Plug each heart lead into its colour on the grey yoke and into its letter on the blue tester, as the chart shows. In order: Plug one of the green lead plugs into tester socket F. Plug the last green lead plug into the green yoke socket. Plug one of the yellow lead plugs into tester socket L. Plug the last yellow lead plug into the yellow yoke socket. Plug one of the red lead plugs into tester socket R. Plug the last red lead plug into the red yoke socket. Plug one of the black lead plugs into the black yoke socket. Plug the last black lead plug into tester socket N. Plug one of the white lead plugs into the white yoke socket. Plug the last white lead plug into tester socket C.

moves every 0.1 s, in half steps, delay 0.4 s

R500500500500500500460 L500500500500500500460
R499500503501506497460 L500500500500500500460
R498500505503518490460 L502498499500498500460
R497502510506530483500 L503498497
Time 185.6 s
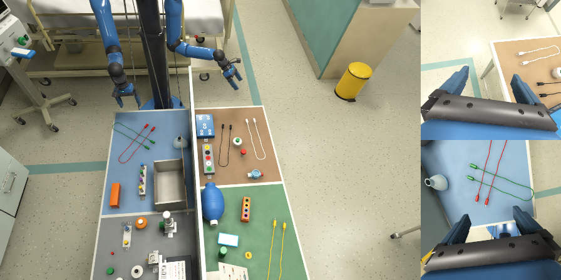C556 R401788494515598484401515500094e369760573 L562805560562573470468489406094e454770612

R498504512509538479460 L503498497501498502500
R496504512510546477462 L501496497501498502460
R494504513511550474500 L501496497499498503466
R494502513511552474500 L501498497499498503500
R495502515511552474500 L503498497501496502500
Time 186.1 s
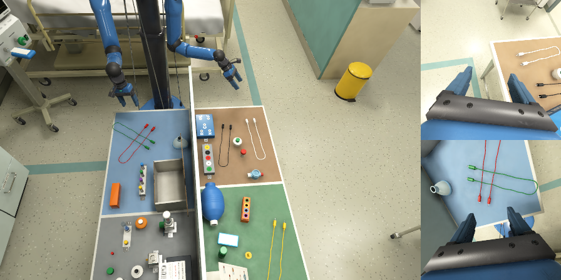C556 R401788495521597485404524517063e367761575 L563805560562573471469489406073e455770612

R493502514514552475500 L503496497
R493502514516552476500 L501496497498498501500
R492502512515552477500 L499496496498496501500
R493504514515552477500 L499494496501496502500
R492502512517552478500 L501492497501496502500
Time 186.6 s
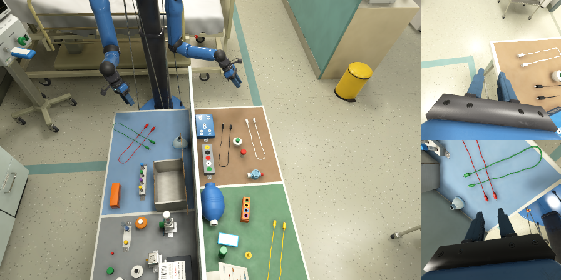C556 R400789499536591481432540562032e363765582 L563804559561575473472488405031e457770611

R490502513517552478500 L501492497498496501500
R488504513517552478500 L499494498498496501500
R488504513520552479500 L499494498499496503500
R488504513520554479500 L499492496
R488504513518554480500 L499492496498498501500
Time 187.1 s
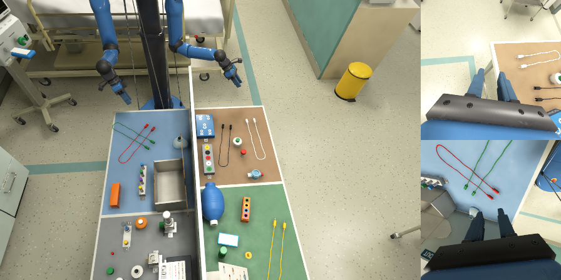C556 R397790502544586474481538591032e359768591 L563803558561575474475487404031e458770611

R488504513520552479500 L497492499498496501500
R486504514520552479500 L497492499
R486504514520552481500 L497492499500498500500
R486504514520552481500 L497492499498496501500
R484506515520552479500 L497494499
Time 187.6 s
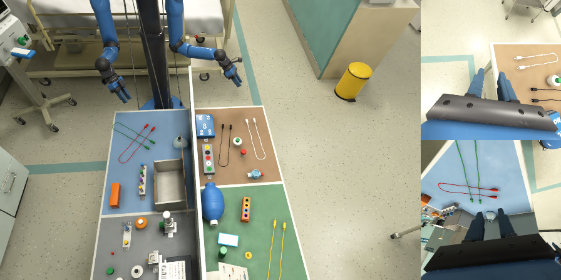C556 R394791506545582465535519592032e357770600 L563801557561575475479485403031e459770610

R484506515520552479500 L498494501
R484506515520552481500 L498494501500498500500
R483506516520552481500 L498494501
R483506516520552481500 L499494498
R484508515522554480500 L499494498497498499500
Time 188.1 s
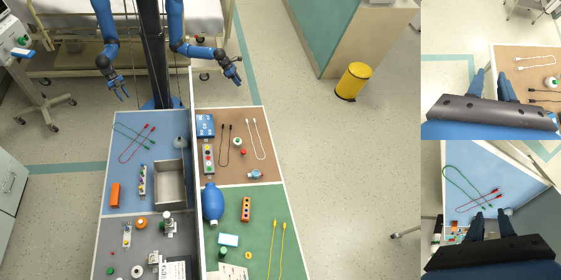C556 R390792510542581459577493564032e356770609 L562799557561575476481484403031e459770611

R484508515520552481500 L499494498
R485508517519548484500 L498496501
R486506514516540487500 L498496501
R491504510513530489500 L498496501500498500500
R494504507508520493500 L499496498
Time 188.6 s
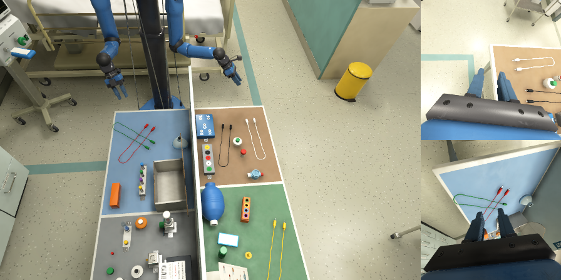C556 R386794514535582455594468515032e355770615 L562797557562575476483484403031e459770611

hold
hold
hold
B500499501
B500495505
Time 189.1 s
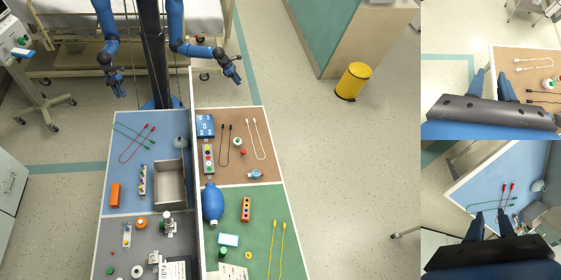C556 R383796517530584455589459482032e355770619 L562796556562575477484483403031e459770611

B500489511
B501484517
B501479522
B501475527
B501470532
B502466536
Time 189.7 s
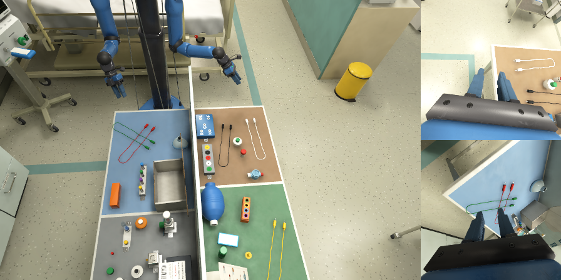C556 R383796517531584456590459484032e353770618 L561797559562575478485483402031e457770612

B503461541
B503458545
B503454549
B504451552
B504447556
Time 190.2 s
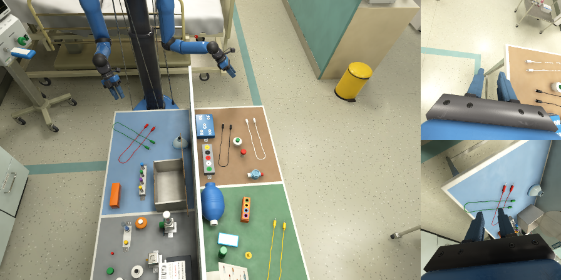C556 R380796514535584460591459494032e340770611 L553797576564575485496483401031e444770617

B504445559
B505443561
B505441563
B505439565
B505438566
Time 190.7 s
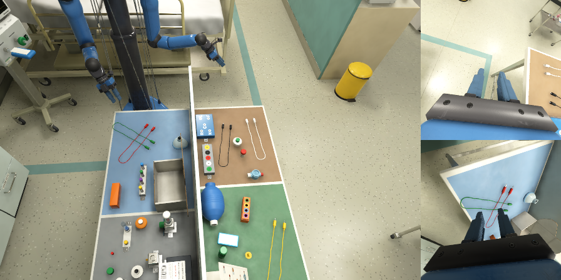C556 R377796508543584467590459512032e318770596 L534796603566575498516483403031e419770621

B506437567
B506437568
B505437567
B505438566
B505439566
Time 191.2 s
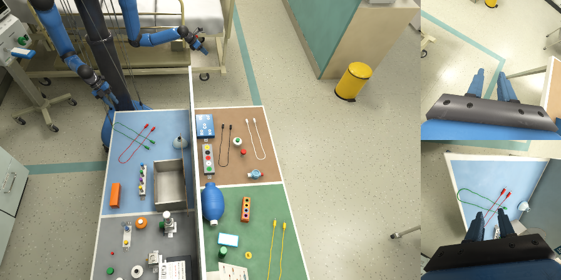C556 R375796501549584479585459534032e296770571 L504796631565575514539483409031e388770620

B505440565
B505441562
B505443560
B504446558
B504449555
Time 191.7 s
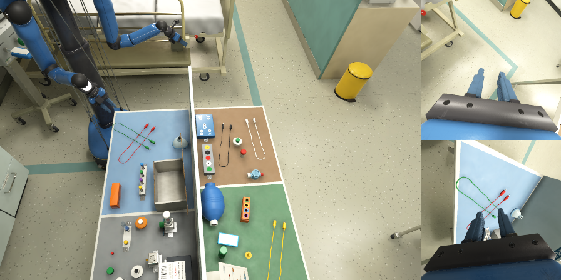C556 R375796492553584492573459555032e281770540 L465796651559575530561483423031e356770611

B504452551
B503456548
B502460544
B502463539
B502467534
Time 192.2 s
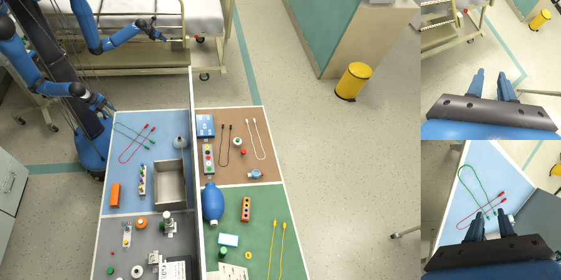C556 R376796484554584505558459570032e274770509 L428796660550575543577483439031e331770596

B501472530
B501477525
B501482520
B501487515
B500491509
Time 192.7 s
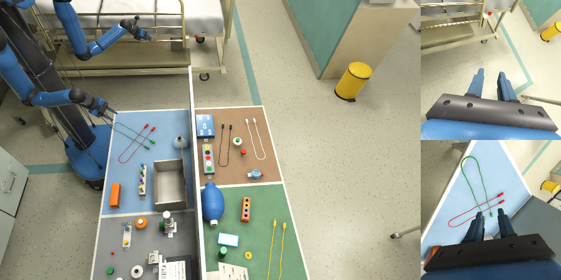C556 R379796480552584514546459579032e274770487 L401796661543575551586483452031e316770583

hold
hold
hold
hold
hold
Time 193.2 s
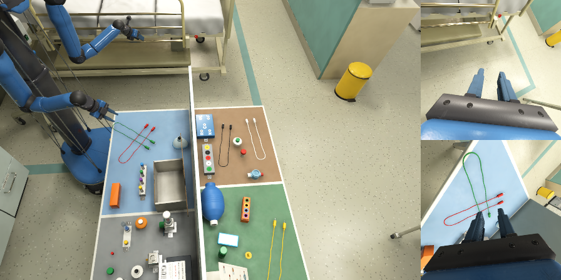C556 R380796478551584517540459582032e275770478 L390796661539575554589483459031e310770576

hold
hold
B501495504
B503485511
B506473520
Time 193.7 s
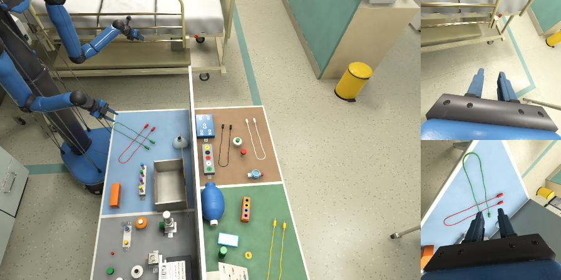C556 R380796478551584517540459582032e275770478 L390797661539575554589483459031e310770576

B509462527
B512453533
B514446538
B515441542
B516439544
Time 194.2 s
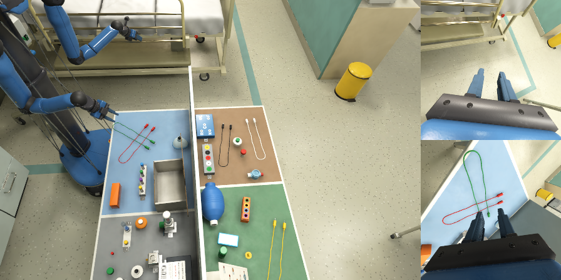C556 R381796477550584518538459583032e276770472 L385797660537575554591483462031e308770571

B516440544
B515442543
B514446540
B512452535
B510460529
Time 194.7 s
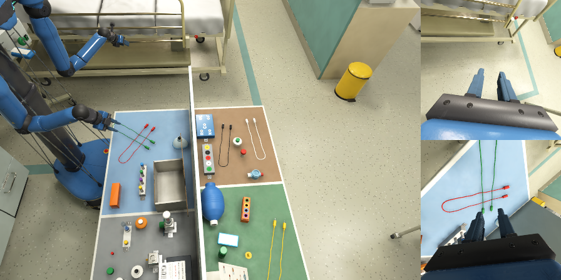C556 R388796460547584526525459588032e284770441 L364796641528575560596483476031e301770543

B507469523
B505480515
B502491507
hold
hold
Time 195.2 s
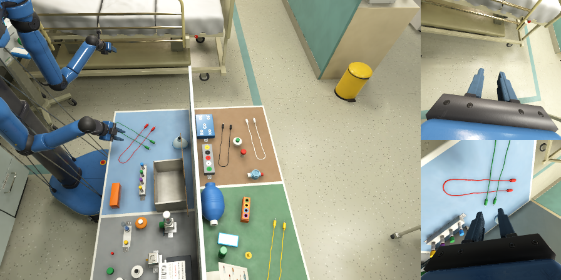C556 R397796446543584533512459590032e297770413 L347796622519575564598483490031e299770517

hold
hold
hold
hold
hold
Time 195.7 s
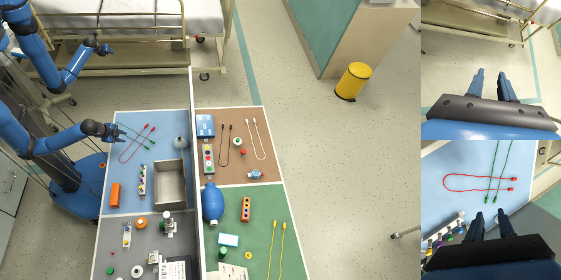C556 R399796445542584534509459591032e300770408 L344796620517575564598483493031e299770512

hold
hold
R502504510507508506500
R504510520515518511500
R507516529524528516500
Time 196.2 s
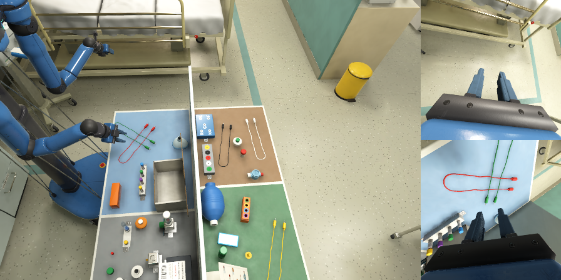C556 R399796444542584534509459591032e300770408 L344796619517575564598484492031e299770512

R510520535530534520500
R509520539533538523500
R510520541533540528500
R509522544533540530500
R511524543533540528500
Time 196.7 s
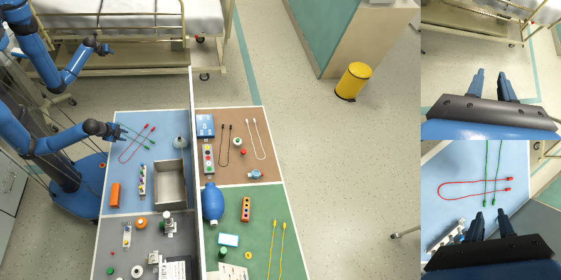C556 R400798449540584538524451584032e302770408 L344796620517575564598483493031e299770512

R510524541532540531500
R508526538532540531500
R508526538530542531500
R508526536530542531500
R508528536530540531500
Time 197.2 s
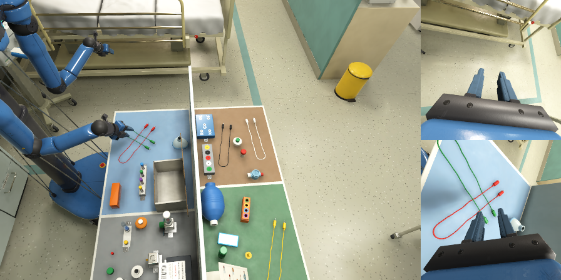C556 R402804460535580548561441553032e306771409 L344796620517575564598483493031e299770512

R510528535530540533500
R509528533530540533500
R508528531530540531500
R508524531529538529500
R507520527527534526500
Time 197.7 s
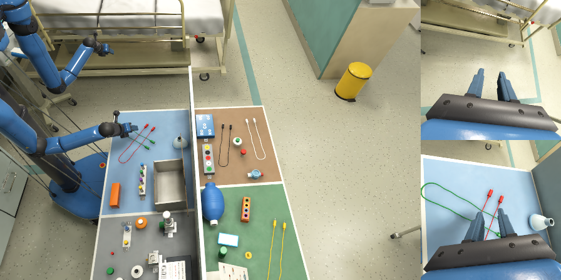C556 R405812471533574558591458502032e310770411 L344796620517575564598483493031e299770512

R506514519520526518500
R505510513513518512500
R503506507507510508500
hold
R498500501
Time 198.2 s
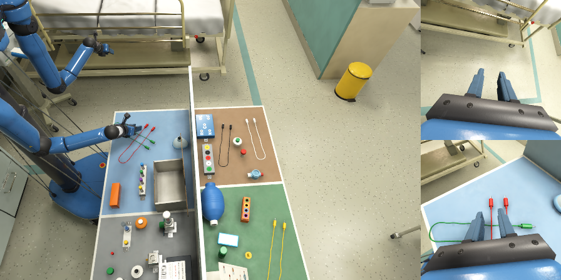C556 R408820480535567566591491460032e313770412 L344796620517575564598483493031e299770512

R498500501500500500500
hold
hold
hold
R509514512
R517530526
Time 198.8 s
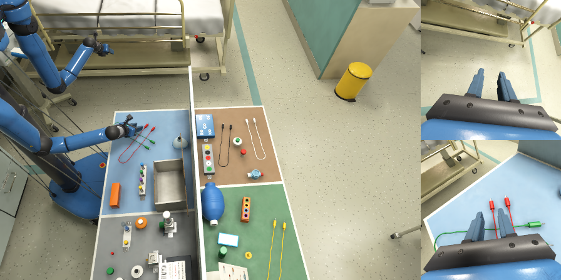C556 R408821482537564567588500452032e314770413 L344796620517575564598483493031e299770512

R520540535500498500500
R524544540
R520536535502498499500
R515526526
R509518518
R506512510
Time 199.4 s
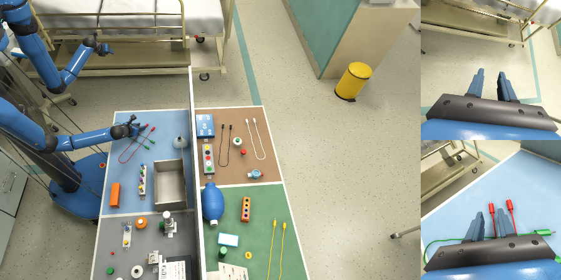C556 R412828488536564567588500453032e319769415 L344796619517575564598483493031e299770512

R501508504
hold
hold
hold
R500502500498500501468
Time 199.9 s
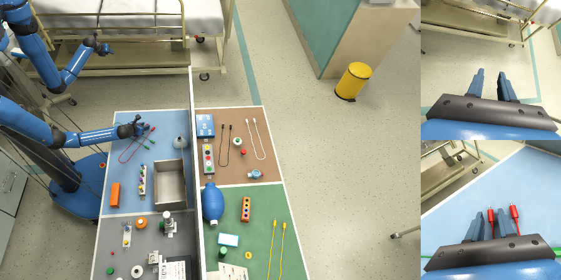C556 R415834494536564568588500453032e328767420 L344796620517575564598483492031e299770512

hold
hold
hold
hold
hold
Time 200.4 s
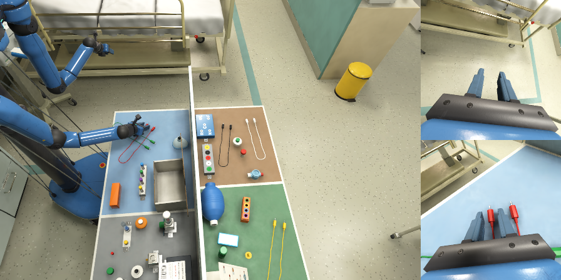C556 R415834494536564568588500453032e328767421 L344796620517575564598483493031e299770512

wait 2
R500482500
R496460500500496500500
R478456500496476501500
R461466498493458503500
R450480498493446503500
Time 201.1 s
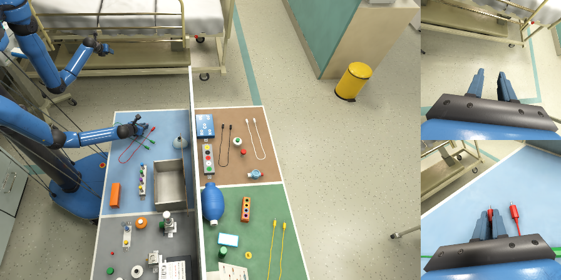C556 R415834494536564568588500453013e328767421 L344796620517575564598483493031e299770512

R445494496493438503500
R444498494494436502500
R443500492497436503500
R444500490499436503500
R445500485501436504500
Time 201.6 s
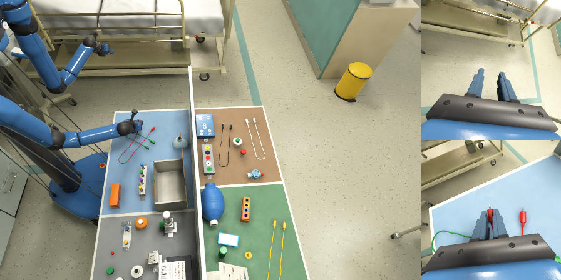C556 R406826494511568572599500485013e328767419 L344796620518575564598483493031e299770512

R443500482504438505500
R446500478506438504500
R451510479508442503500
R458524482508452503500
R474532489505472502500
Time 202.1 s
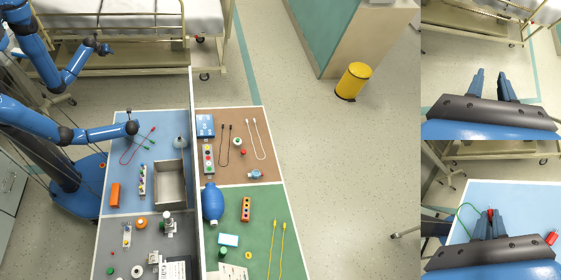C556 R391826491467569565590502544013e338764423 L344796620517575564598483493031e299770512

R490532496501488502500
R497526499
R500518500499500498500
R500510500
hold
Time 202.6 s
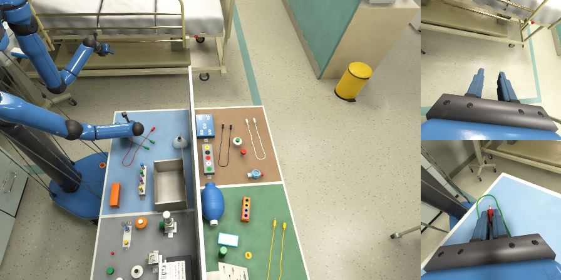C556 R380831486441564550565500576013e349757428 L344796620517575564598483493031e299770512

hold
hold
R500508500500502500519
hold
hold
